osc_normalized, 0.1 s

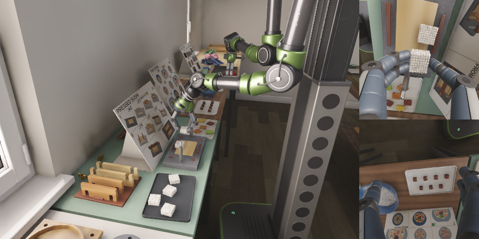R 195 -544 1009, 0 0 -100, 16 99 0, 126, tips 0 -75 146, 12 74 147, -12 74 147. L 449 23 900, -1 1 -100, 100 -7 -1, 27, tips 0 23 145, 12 -21 146, -12 -22 146. Base. Camera 383 1096 1428, 7 -91 -41, -100 -8 0

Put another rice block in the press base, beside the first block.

[0.000, 0.000, 0.000, 0.000, 0.000, 0.000, -1.00, 0.000, 0.000, 0.000, 0.000, 0.000, 0.000, 0.000, 0.000, 0.000, 0.000, -0.002, -0.022, 0.000, 0.000, 0.000, 0.80, 0.000, 0.000, 0.000, 0.000, 0.000, 0.000, 0.000, 0.000, 0.000, 0.000, 0.000, 0.000]
